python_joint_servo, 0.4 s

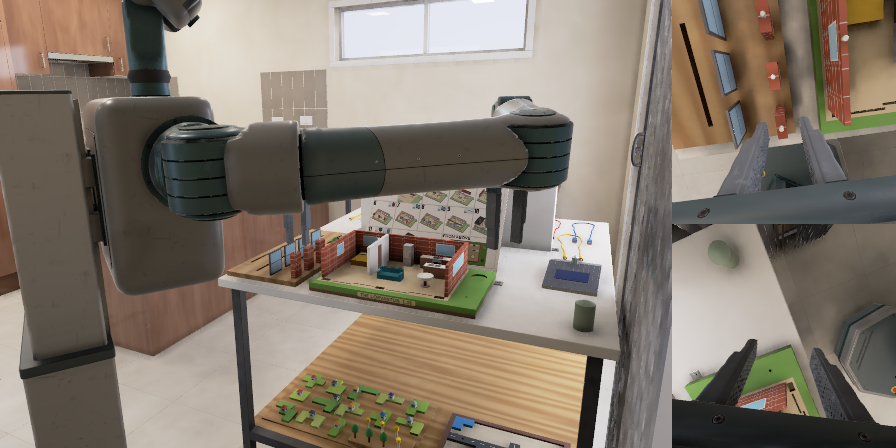R joints 92 28 -85 79 -90 96 -43, 703 -169 179, 0 0 -100, -100 -7 0, 66. L joints 84 64 -87 132 -94 90 101, 448 314 105, 1 0 -100, 56 -83 1, 38. Torso joints 687. Base. Camera -97 -874 478, 47 85 -25, 87 -49 -2
right.servo_j([1.605, 0.483, -1.486, 1.373, -1.563, 1.677, -0.745])
right.gripper.move(0.066)
left.servo_j([1.462, 1.123, -1.512, 2.304, -1.641, 1.567, 1.770])
left.gripper.move(0.038)
torso.move(0.687)
base.move(0.000, 0.000, 0.000)

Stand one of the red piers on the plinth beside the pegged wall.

left.servo_j([1.384, 1.132, -1.569, 2.295, -1.746, 1.496, 1.759])
